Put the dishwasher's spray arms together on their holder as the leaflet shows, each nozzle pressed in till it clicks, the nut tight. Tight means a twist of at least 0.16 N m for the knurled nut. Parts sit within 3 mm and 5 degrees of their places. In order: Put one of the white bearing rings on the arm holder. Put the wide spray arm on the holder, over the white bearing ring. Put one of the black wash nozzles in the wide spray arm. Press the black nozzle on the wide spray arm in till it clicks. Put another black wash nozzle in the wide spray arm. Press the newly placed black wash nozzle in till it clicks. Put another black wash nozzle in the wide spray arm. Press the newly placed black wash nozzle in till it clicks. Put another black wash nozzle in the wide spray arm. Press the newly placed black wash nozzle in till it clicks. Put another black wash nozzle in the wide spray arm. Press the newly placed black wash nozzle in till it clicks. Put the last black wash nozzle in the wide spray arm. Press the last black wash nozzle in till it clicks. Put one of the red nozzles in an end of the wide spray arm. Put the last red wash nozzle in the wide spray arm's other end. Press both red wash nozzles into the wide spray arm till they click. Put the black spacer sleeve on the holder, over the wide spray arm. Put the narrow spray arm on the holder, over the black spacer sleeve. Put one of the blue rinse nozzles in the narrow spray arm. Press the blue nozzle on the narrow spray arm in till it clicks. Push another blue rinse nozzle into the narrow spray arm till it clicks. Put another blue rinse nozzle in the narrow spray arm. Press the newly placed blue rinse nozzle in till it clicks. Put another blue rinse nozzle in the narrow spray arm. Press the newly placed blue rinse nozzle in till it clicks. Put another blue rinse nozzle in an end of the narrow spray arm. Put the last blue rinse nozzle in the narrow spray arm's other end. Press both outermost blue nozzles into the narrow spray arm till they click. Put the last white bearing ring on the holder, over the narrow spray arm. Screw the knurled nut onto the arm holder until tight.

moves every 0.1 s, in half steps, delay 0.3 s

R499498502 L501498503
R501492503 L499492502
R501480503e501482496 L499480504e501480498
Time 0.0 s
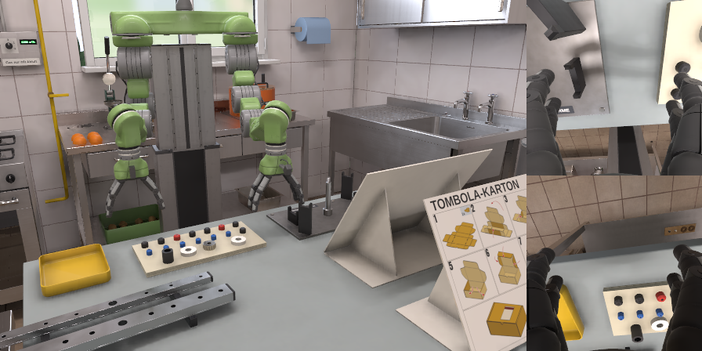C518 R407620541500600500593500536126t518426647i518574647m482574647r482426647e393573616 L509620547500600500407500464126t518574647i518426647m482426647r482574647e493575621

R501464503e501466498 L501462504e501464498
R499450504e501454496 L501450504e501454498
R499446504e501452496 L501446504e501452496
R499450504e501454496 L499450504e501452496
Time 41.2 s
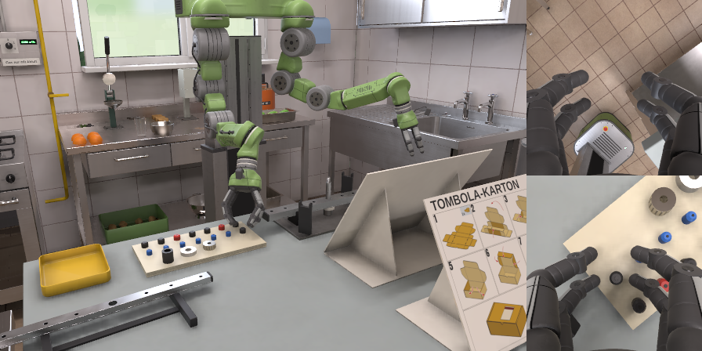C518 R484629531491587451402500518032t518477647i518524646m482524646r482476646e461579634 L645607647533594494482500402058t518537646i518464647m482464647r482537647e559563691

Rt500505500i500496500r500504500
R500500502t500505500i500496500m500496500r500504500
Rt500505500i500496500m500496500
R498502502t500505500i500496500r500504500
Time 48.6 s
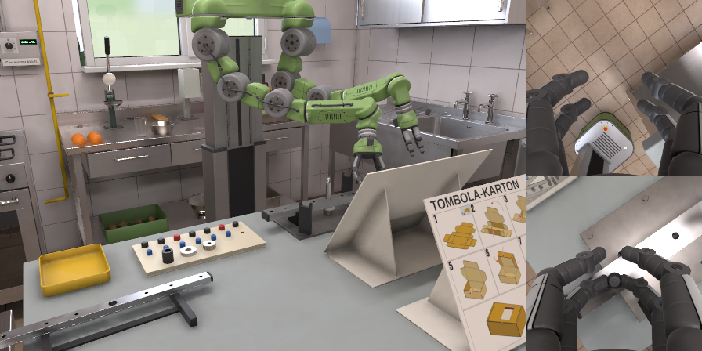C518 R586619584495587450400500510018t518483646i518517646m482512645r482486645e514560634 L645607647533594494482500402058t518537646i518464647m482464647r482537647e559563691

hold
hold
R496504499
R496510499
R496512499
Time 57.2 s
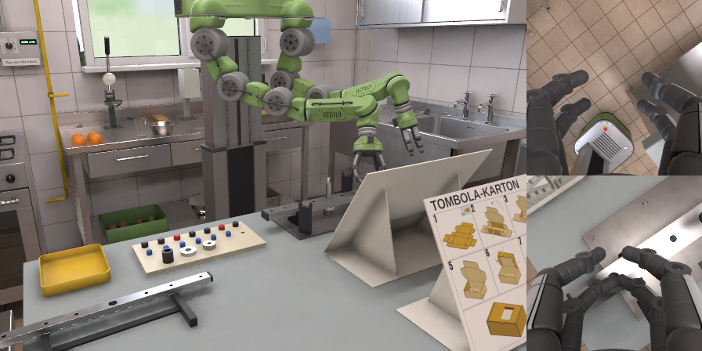C518 R586617584495587451400500509017t518484646i518516646m482509645r482497644e515559634 L644607647533594494482500402058t518537646i518464647m482464647r482537647e559564691

R446426485498518498500t500490500i500510500m500516501r500481502
R419436474500526500500t500494500i500507500r500485502
R400454465500530502500r500491501e460490487
R397470462500532502500r500496501
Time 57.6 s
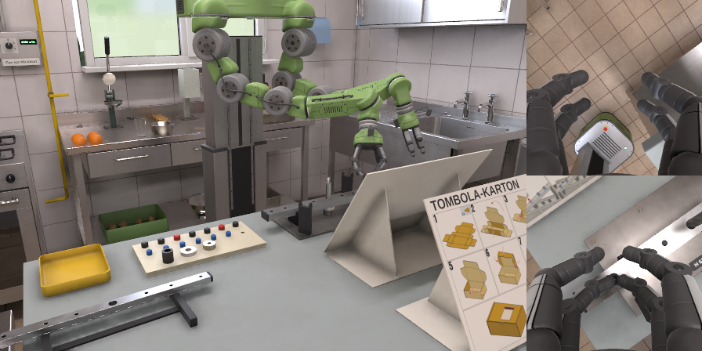C518 R583607582494587450401500514026t518478646i518520646m482516646r482487645e511557634 L645607647533594494482500402058t518537646i518464647m482464647r482537647e559563691

R393486460500532502500i500501500
R393496460500530502500
R391500461500530502500
R391506461500530502500
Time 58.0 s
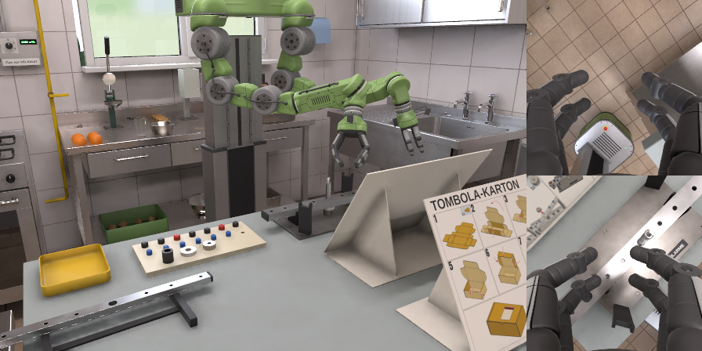C518 R563598575484587453406501534035t518474646i518525646m482525646r482475646e500558632 L644607647533594494482500402058t518537646i518464647m482464647r482537647e559563691

R391510461500528502500
R391514461500528502500
R391520461502528502500
R391524461500528502500
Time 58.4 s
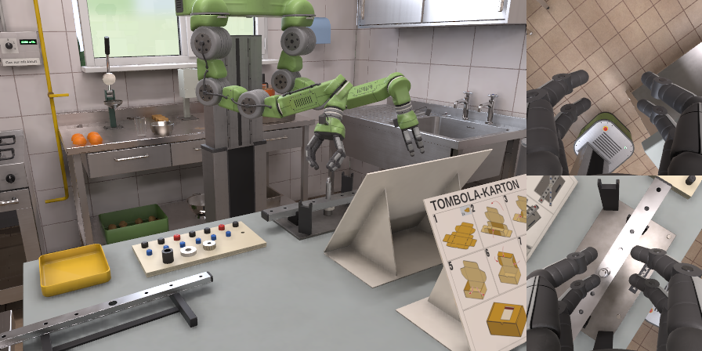C518 R541599567475587457415501552036t518474646i518526646m482526646r482475646e488561630 L645607647533594494482500402058t518537646i518464647m482464647r482537647e559563691

R395526462500526502500
R395528462500526502500
R397534462500524500500
R398538465500524500500
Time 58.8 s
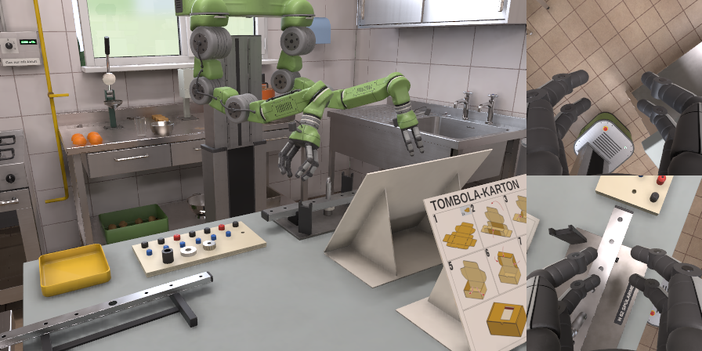C518 R518604559467587463427501568036t518474646i518526646m482526646r482475646e479565630 L645607647533594494482500402058t518537646i518464647m482464647r482537647e559563691

R400544467500524502500
R404548466498522502500
R412556469498518502500
R423560473498514500500
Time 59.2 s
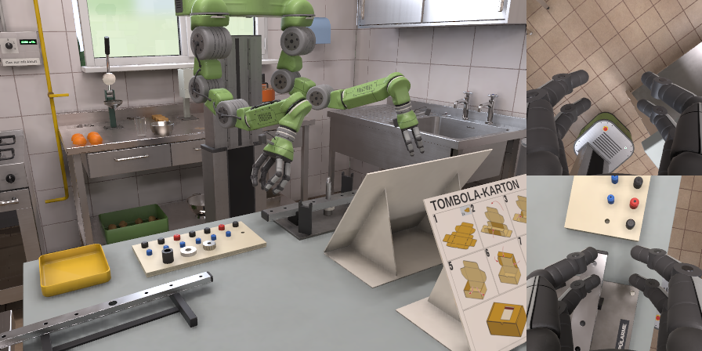C518 R499610552462587470438500579036t518474646i518526646m482526646r482475646e473568629 L645607647533594494482500402058t518537646i518464647m482464647r482537647e559563691

R444556482500508500500
R465544490
R483526495498500500500
hold
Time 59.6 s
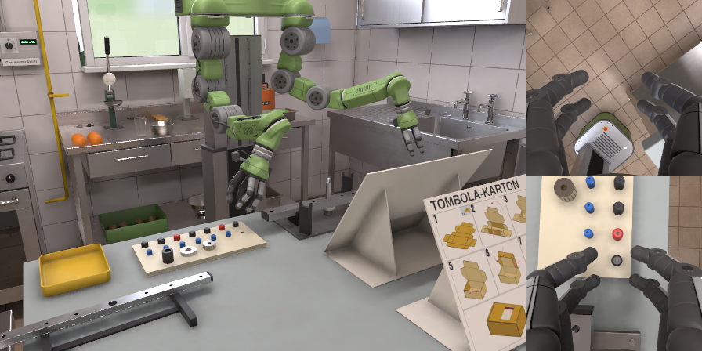C518 R480622545457587475450500587036t518474646i518526646m482526646r482475646e468573627 L644607647533594494482500402058t518537646i518464647m482464647r482537647e559563691

hold
hold
hold
hold
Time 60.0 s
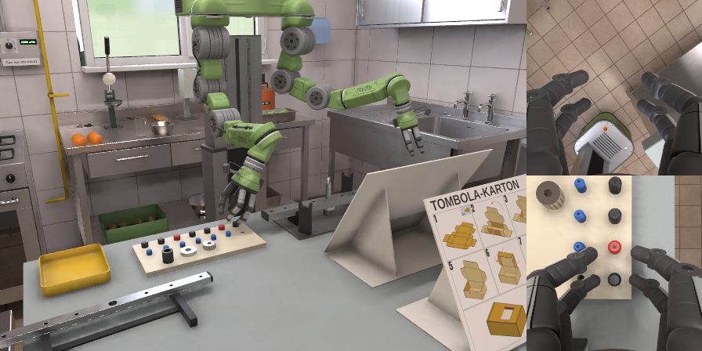C518 R476629544457587476451500587036t518474646i518526646m482526646r482475646e467575627 L644607647533594494482500402058t518537646i518464647m482464647r482537647e559563691

R500500502
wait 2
R500508502t500501500i500499500r500501500
R500516502t500504500i500495500m500496500r500505500
R500514502
R498510502t500504500i500495500r500505500
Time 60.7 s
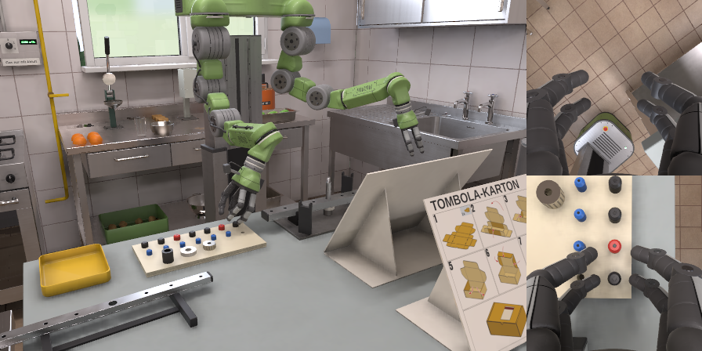C518 R476629544457587475451500587036t518474646i518526646m482526646r482475646e467576628 L644607647533594494482500402058t518537646i518464647m482464647r482537647e559563691

Rt500504500i500495500m500496500r500505500
Rt500504500i500495500r500505500
Rt500504500i500495500m500496500r500505500
R500500502t500504500i500495500m500496500r500505500
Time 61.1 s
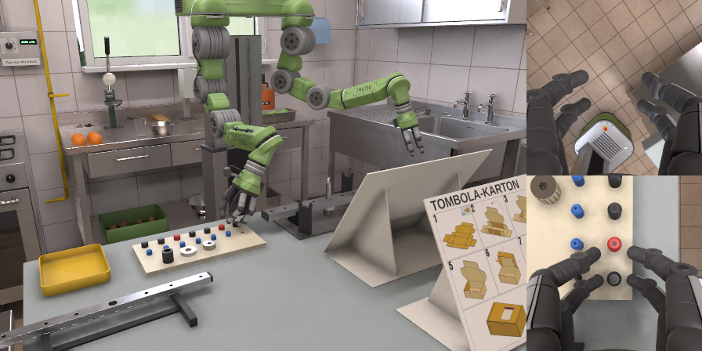C518 R476632544457587475451500587027t518479646i518521646m482522646r482479646e467576628 L645607647533594494482500402058t518537646i518464647m482464647r482537647e559563691

R500502502t500504500i500495500r500505500
Rt500504501i500495500m500496501r500499500
R498502502t500504500i500495500m500501500
R498504502t500505500i500495500m500501500r500499499
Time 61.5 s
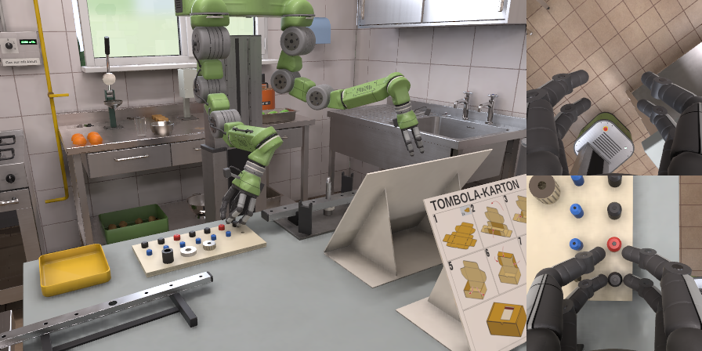C518 R476632544457587475451500587016t518484646i518516647m482518646r482484647e467576628 L644607647533594494482500402058t518537646i518464647m482464647r482537647e559563691

Rt500505500i500495500
R498502502t500505500i500495500
R498500502t500505500i500496500r500499501
R498496502t500503499i500495498m500495499r500505499
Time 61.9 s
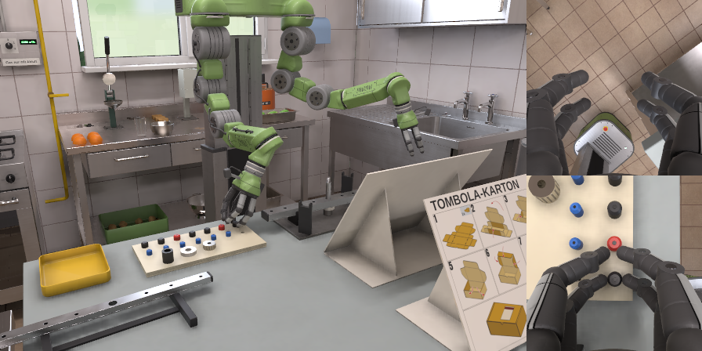C518 R476632544457587475451501587003t518490646i518509647m482517646r482484646e467577628 L644607647533594494482500402058t518537646i518464647m482464647r482537647e559563691

R500480502t500510494i500483491m500483494r500517493
R504460503500498500500t500505497i500491495m500491497r500509497
R517440509500492500500t500501499i500497498m500498499r500503499
R533428518500486500500m500498499
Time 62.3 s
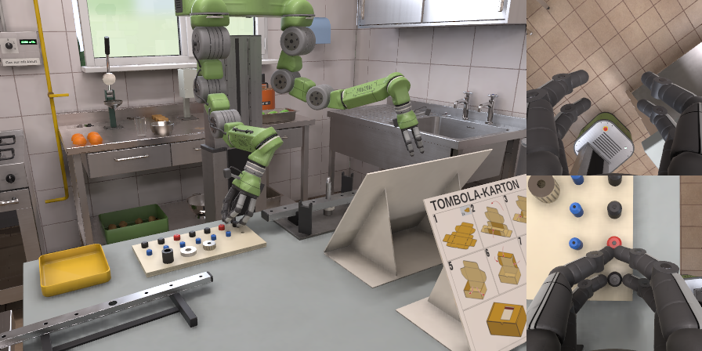C518 R476632544457587475451500587000t518494647i518506647m482516646r482484646e467576628 L645607647533594494482500402058t518537646i518464647m482464647r482537647e559563691

R556428526500478502500t500501499m500497499
R574434531500474502500
R585442535502472500500i500497499
R591450538502470500500
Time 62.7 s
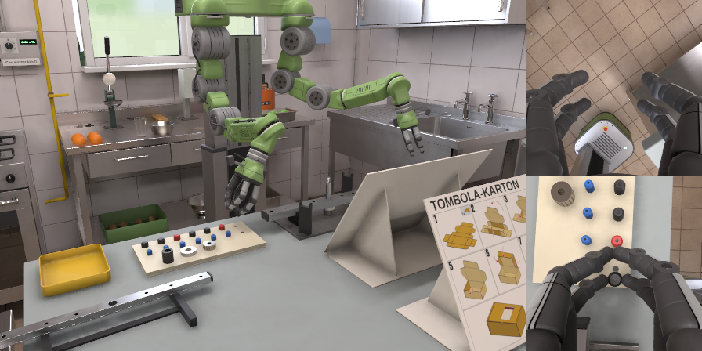C518 R480621546459587473446501584000t518493646i518506646m482516646r482485646e467574629 L644607647533594494482500402058t518537646i518464647m482464647r482537647e559563691

R595458538502470500500t500502499
R597464541500472500500
R599468541500472498500
R599472541500470498500
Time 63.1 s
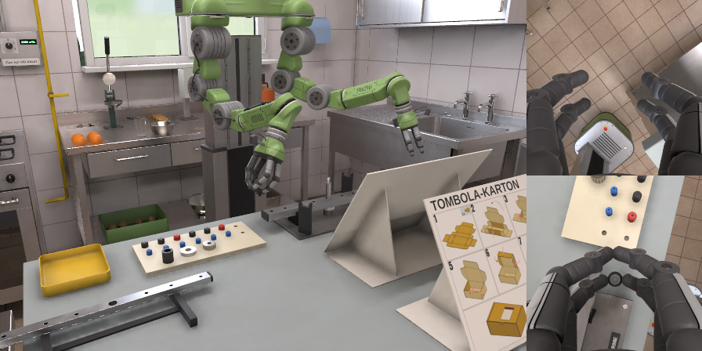C518 R500607553465586464428500569000t518493646i518506646m482516646r482485646e472568632 L645607647533594494482500402058t518537646i518464647m482464647r482537647e559563691

R599478541502470500500
R599482541502472500500
R599488541500472498500
R601492541500470498500
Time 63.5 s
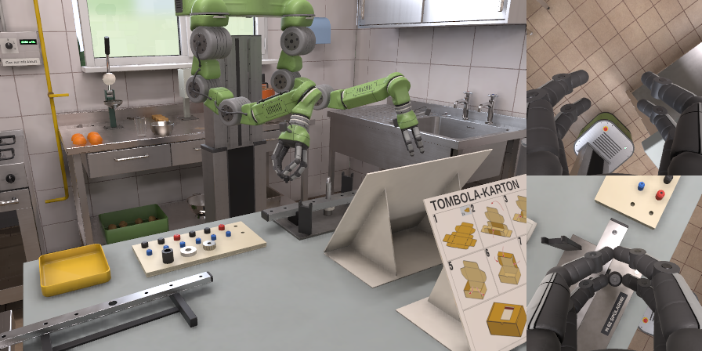C518 R519601560473586458416500555000t518493646i518506646m482516646r482485646e477566633 L645607647533594494482500402058t518537646i518464647m482464647r482537647e559563691

R601498541500470498500
R599506541500472498500
R597518541500472498500
R593530538500474498500
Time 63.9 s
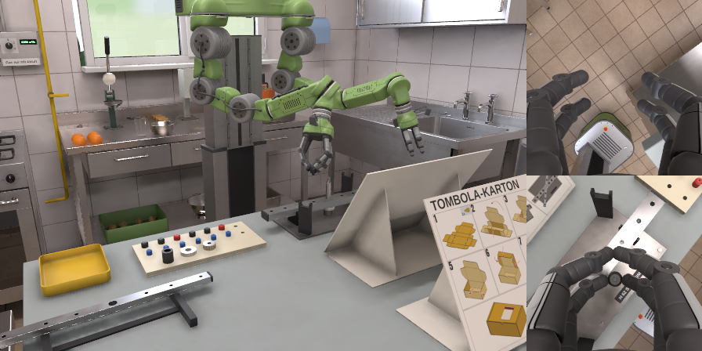C518 R544599570482586453406499533000t518493646i518506646m482516646r482485646e489563633 L645607647533594494482500402058t518537646i518464647m482464647r482537647e559563691

R582546532500480498500
R566558527501484496500
R544556518
R523544510
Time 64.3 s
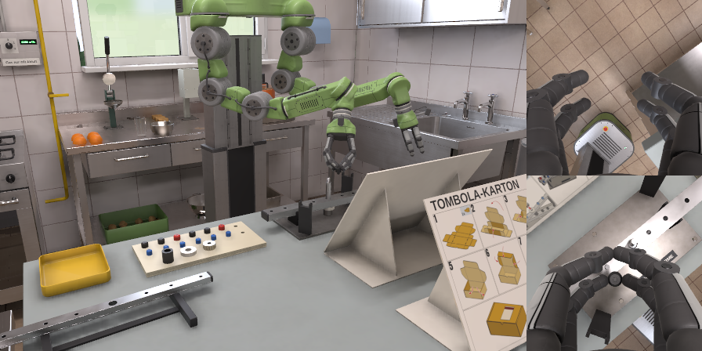C518 R562602577490586451401499517000t518493646i518506646m482516646r482485646e497562634 L645607647533594494482500402058t518537646i518464647m482464647r482537647e559563691

R506524503
hold
R496500499
hold
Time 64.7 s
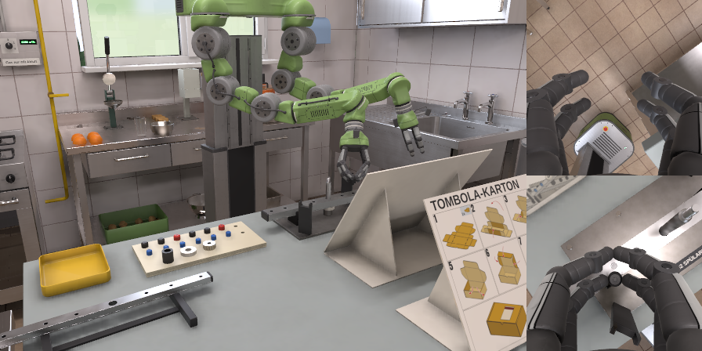C518 R574614582494587450401499510000t518493646i518506646m482516646r482485646e503564635 L645607647533594494482500402058t518537646i518464647m482464647r482537647e559563691

hold
hold
hold
hold
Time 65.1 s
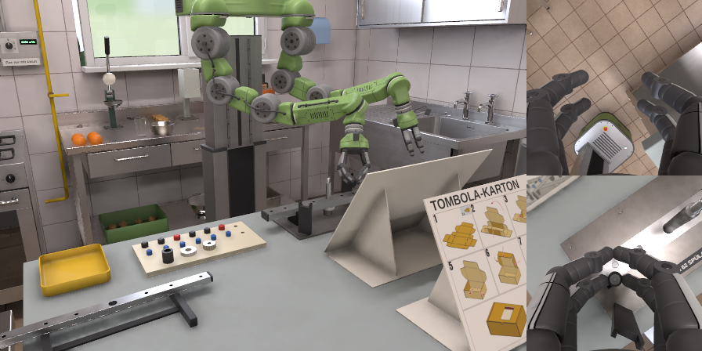C518 R574615582495587450401500510000t518493646i518506646m482516646r482485646e503564635 L645607647533594494482500402058t518537646i518464647m482464647r482537647e559563691

hold
R493500491
R493504481
R493508479
R495510483
R496512489
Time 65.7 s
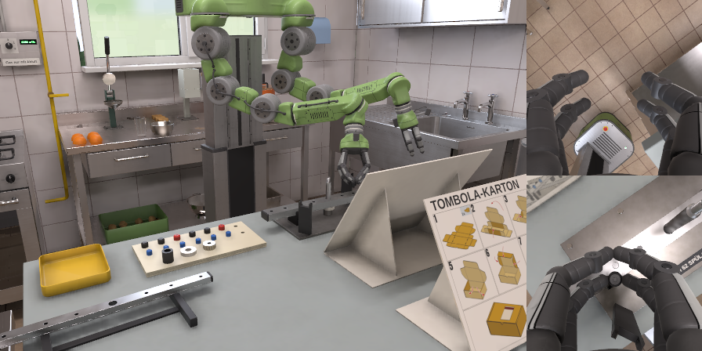C518 R574615581495587450401500510000t518493646i518506646m482516646r482485646e503564635 L645607647533594494482500402058t518537646i518464647m482464647r482537647e559563691

R496510497
R496508499
R496506501
R496506501
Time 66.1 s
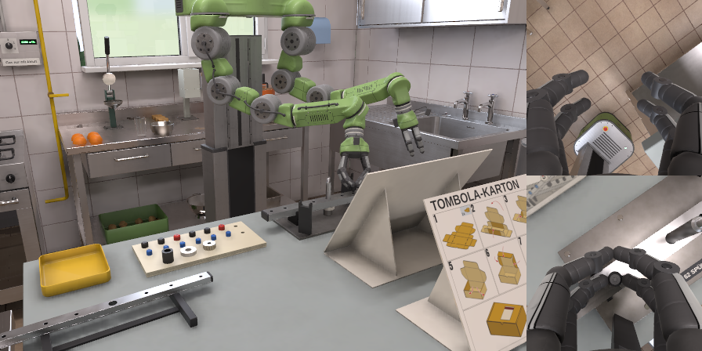C518 R573618577495587450401500510000t518493646i518506646m482516646r482485646e503565633 L645607647533594494482500402058t518537646i518464647m482464647r482537647e559563691

R496506501
hold
hold
hold
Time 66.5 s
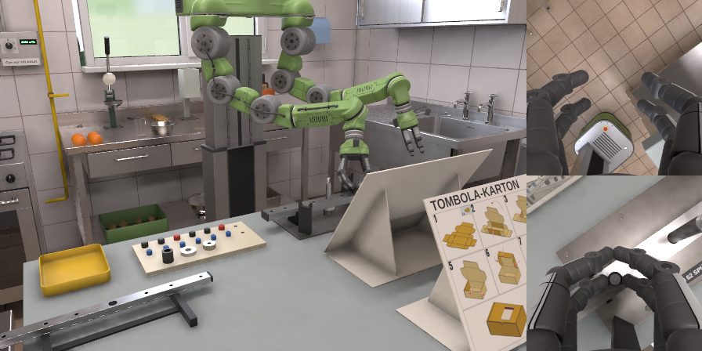C518 R573619577495587450401500510000t518493646i518506646m482516646r482485646e503565633 L645607647533594494482500402058t518537646i518464647m482464647r482537647e559563691

hold
hold
hold
Rt500493501i500507501m500495501r500505501
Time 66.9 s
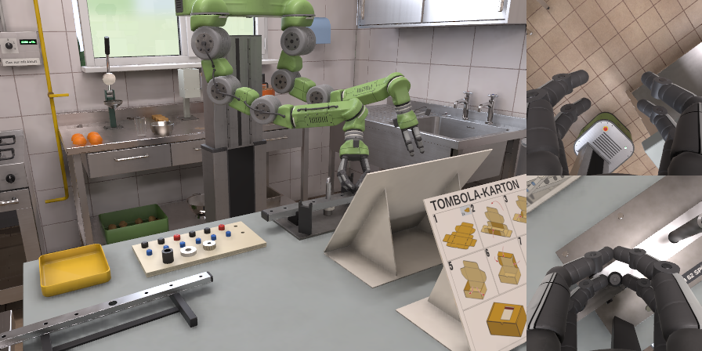C518 R573619577495587450401500510000t518493646i518506646m482516646r482485646e503565633 L645607647533594494482500402058t518537646i518464647m482464647r482537647e559563691

Rt500491501i500508500m500485494r500514494
Ri500509500r500515493
Ri500506500
Rm500487494
Rr500514494
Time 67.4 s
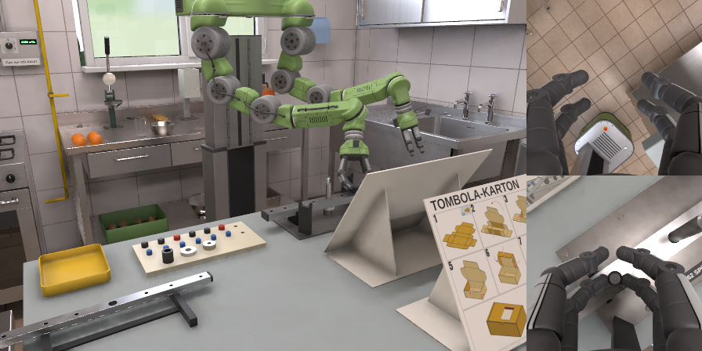C518 R573619577495587450401500510010t518486647i518512646m482515646r482486646e503565633 L645607647533594494482500402058t518537646i518464647m482464647r482537647e559563691

hold
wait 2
R498504500
R496510499
R496514501
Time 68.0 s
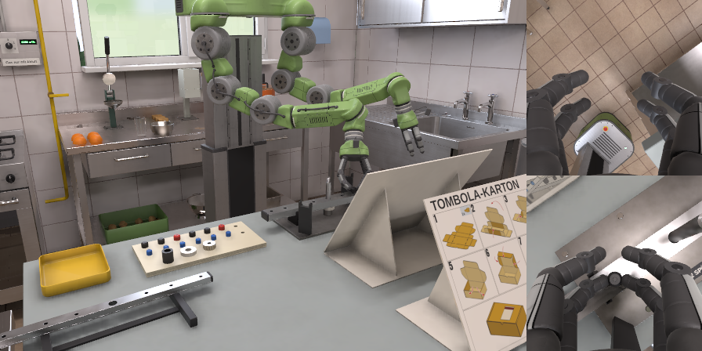C518 R573619577495587450401500510016t518484647i518516646m482515645r482486645e503565633 L645607647533594494482500402058t518537646i518464647m482464647r482537647e559563691

R496516501
R496516499
hold
R494514499
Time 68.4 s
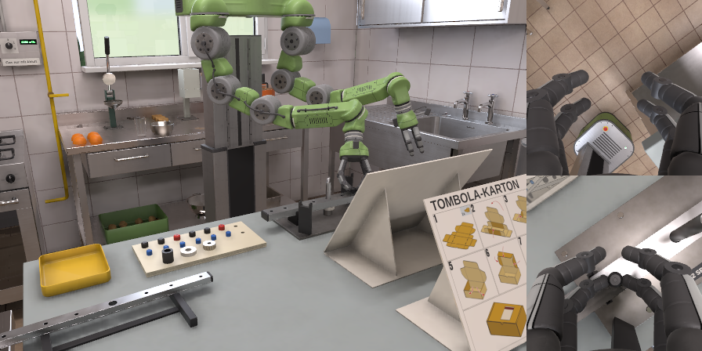C518 R573620577495587450401501510016t518484647i518516646m482515645r482487645e503566633 L644607647533594494482500402058t518537646i518464647m482464647r482537647e559563691

R494514499500500502500
hold
hold
R494506501m500493498r500507498
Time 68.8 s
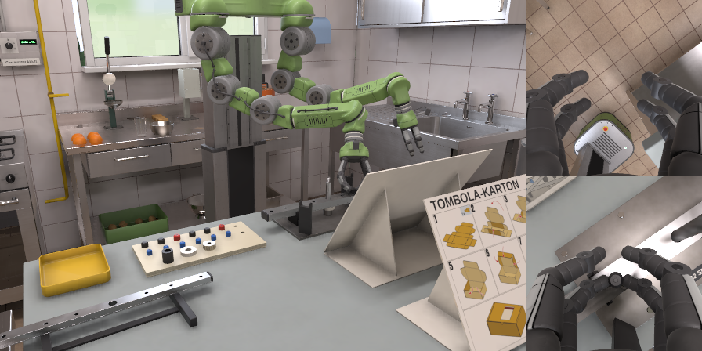C518 R573620577496587450400501510016t518484647i518516646m482516645r482487644e503566633 L644607647533594494482500402058t518537646i518464647m482464647r482537647e559563691

R494498501m500499500r500501500
Rt500499500i500501500m500501500r500499500
R496498499t500498500i500502500m500502500r500499500
R496488501t500497500i500503500m500502500r500499500
R496478501t500496500i500504500m500503500r500498500
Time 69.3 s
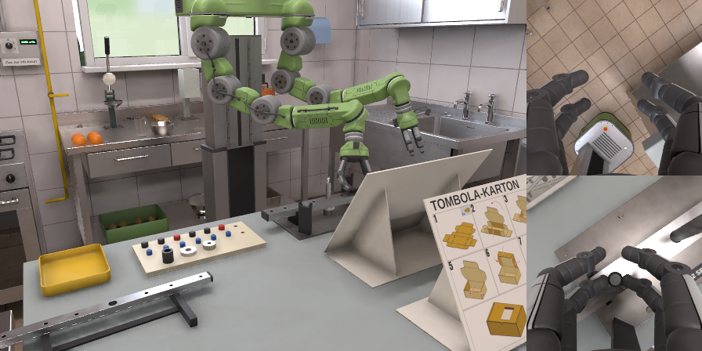C518 R573620577495587450400500510016t518484647i518516646m482516645r482485645e503566633 L645607647533594494482500402058t518537646i518464647m482464647r482537647e559563691

R496472501m500502500
R496474501t500497500m500501500r500498500
R498484500t500499500m500500501r500497501
R498494500i500501500m500501501r500497501
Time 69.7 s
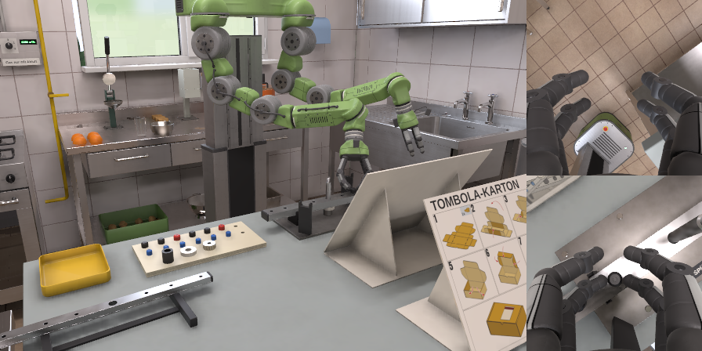C518 R573618577495587450400500510022t518481647i518519646m482519645r482484645e503565633 L645607647533594494482500402058t518537646i518464647m482464647r482537647e559563691

Rr500497501
Rm500501501
hold
hold
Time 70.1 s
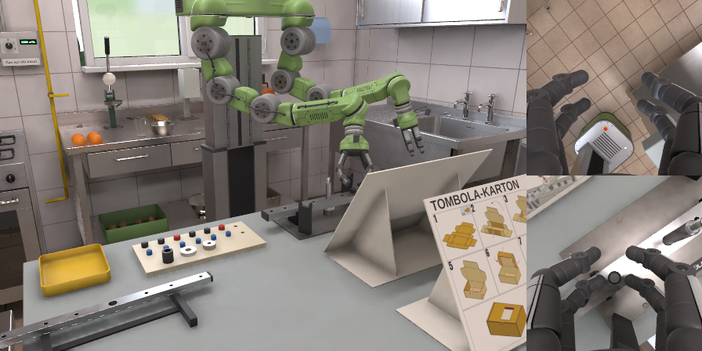C518 R573615577495587450400500510027t518478647i518521646m482520646r482480646e503564633 L645607647533594494482500402058t518537646i518464647m482464647r482537647e559563691

hold
R496498499
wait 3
Rt500505500i500495501m500488499r500511500
R496498501i500495501
Rt500504500i500496500m500487498r500512499
Rm500491498r500509498
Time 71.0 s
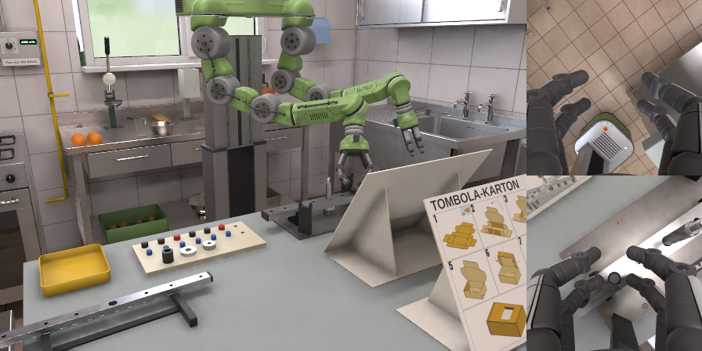C518 R573615577495587450400500510027t518479647i518521646m482521647r482479646e503564633 L645607647533594494482500402058t518537646i518464647m482464647r482537647e559563691

hold
Rr500504499
Rr500503499
hold
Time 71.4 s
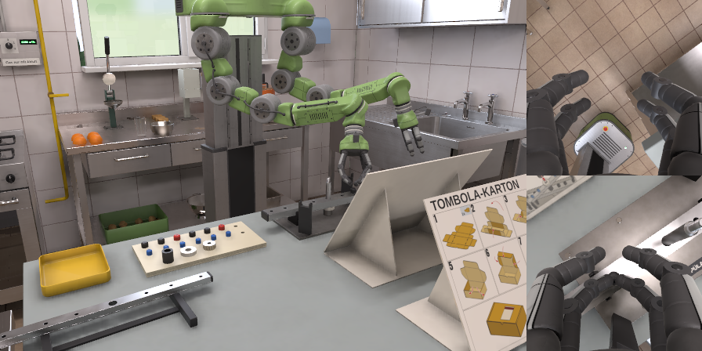C518 R573615577495587450400500510017t518483647i518517647m482507645r482492646e503564633 L645607647533594494482500402058t518537646i518464647m482464647r482537647e559563691

hold
R496502499
R496506497
R496506497
R496506499
R496506501
R496510501r500504498
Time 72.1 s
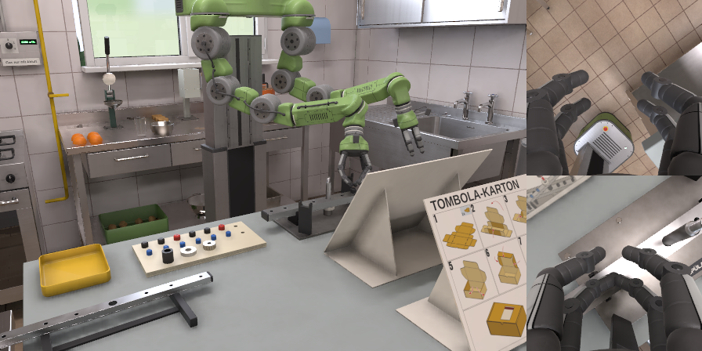C518 R573616577495587450400500510017t518483647i518517647m482507645r482493645e503564633 L645607647533594494482500402058t518537646i518464647m482464647r482537647e559563691

R496516501r500506498
R496524501m500496499r500507497
Rm500493498r500509497
Rm500490497r500509497
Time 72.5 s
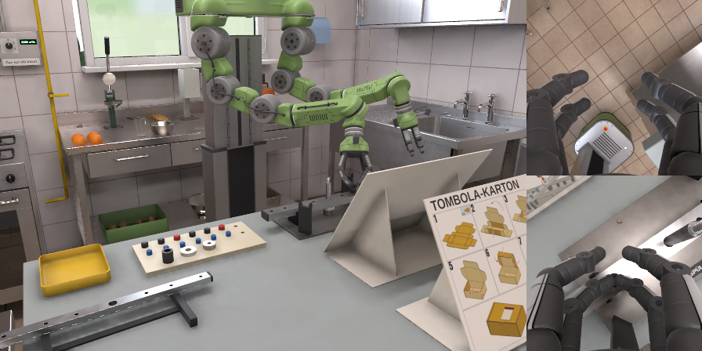C518 R573616576495586450401500510017t518483647i518517647m482507645r482494645e503565633 L645607647533594494482500402058t518537646i518464647m482464647r482537647e559563691

Rm500488497r500506498
R494516501r500506498
Rm500488497r500504499
R496514499m500507501r500489502
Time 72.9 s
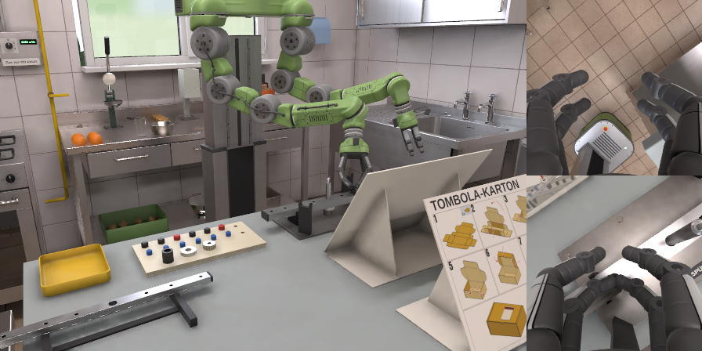C518 R573617576495586450400500510017t518483647i518517647m482507645r482495645e503565633 L644607647533594494482500402058t518537646i518464647m482464647r482537647e559563691

R496498497t500494500i500506500m500520502r500484502
R499478492t500491500i500509500m500529501r500478502
R505456468t500492500m500522501r500478502
R505444444i500505500m500506500r500491500
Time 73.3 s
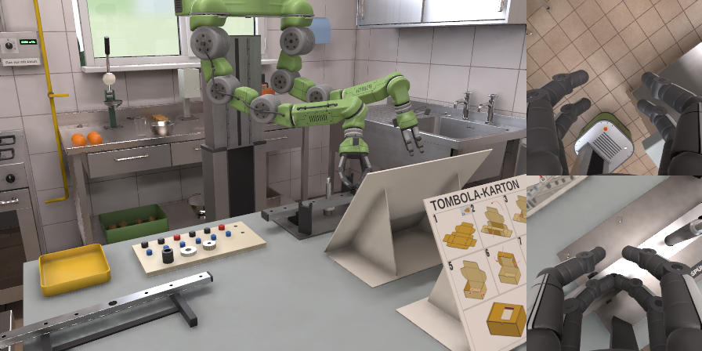C518 R573617576495587450400500510017t518483647i518517647m482507645r482492645e503565633 L644607647533594494482500402058t518537646i518464647m482464647r482537647e559563691

R489446423500504500500m500497500r500499500
R468450411
R444460411500506498500r500502500
R427472417
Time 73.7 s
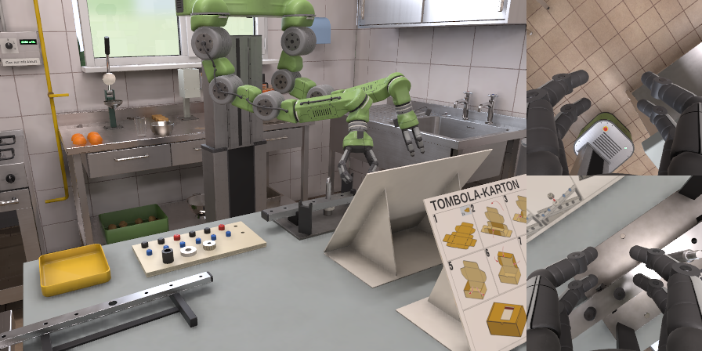C518 R574609568494587450401499510035t518474647i518525647m482530647r482471647e505561630 L645607647533594494482500402058t518537646i518464647m482464647r482537647e559563691

R413482426498506500500
R408486434498506500500
R402492441498506500500e452508486
R398498446500506502500
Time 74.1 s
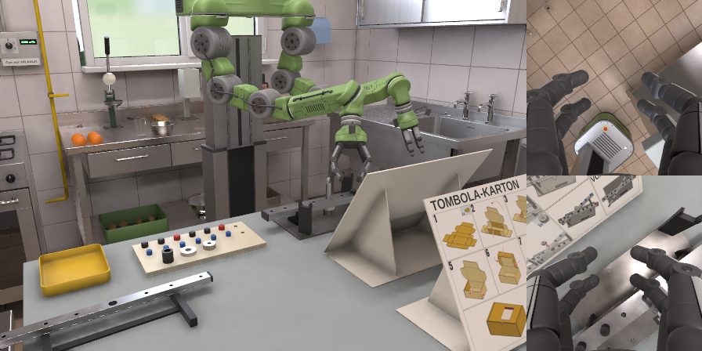C518 R559601547493587451401500515036t518474647i518526647m482527646r482473647e500559620 L645607647533594494482500402058t518537646i518464647m482464647r482537647e559563691

R395504452500506502500
R394508456
R391512461500504500500
R390512465500506500500
